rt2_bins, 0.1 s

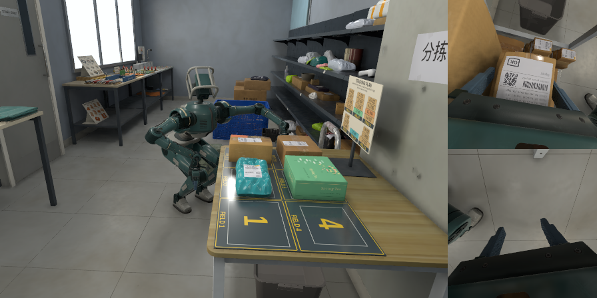R 306 -298 411, -2 -3 -100, 82 -57 0, 74. L 555 384 557, 39 -41 -82, -74 -68 0, 110. Base. Camera 1660 -1434 1307, -65 68 -34, 71 70 3

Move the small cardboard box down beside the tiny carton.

0 128 128 128 128 128 128 83 128 128 128 128 128 128 0 128 128 128
